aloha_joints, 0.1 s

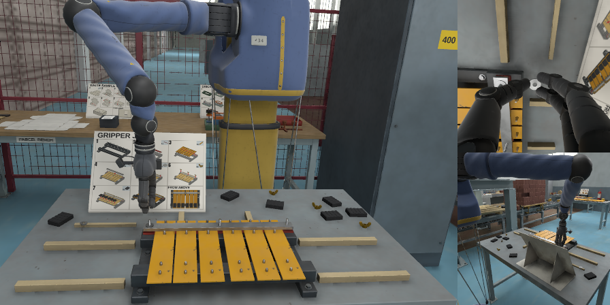R joints 89 63 -118 101 -62 -6 -50, 651 -515 105, -2 0 -100, -100 7 2, 10, tips 0 -18 176, 15 15 178, -15 15 178. Torso joints 916. Base. Camera 1699 -451 607, -94 17 -30, 17 98 5
[1.546, 1.104, -2.064, 1.760, -1.087, -0.100, -0.869, 0.07, 0.000, -0.018, 0.176, 0.015, 0.015, 0.178, -0.015, 0.015, 0.178, 0.916, 0.000, 0.000, 0.000]

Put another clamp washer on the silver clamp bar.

[1.560, 1.030, -2.056, 1.771, -1.109, -0.090, -0.784, 0.00, 0.000, -0.012, 0.174, 0.015, 0.012, 0.176, -0.015, 0.010, 0.176, 0.915, 0.000, 0.000, 0.000]
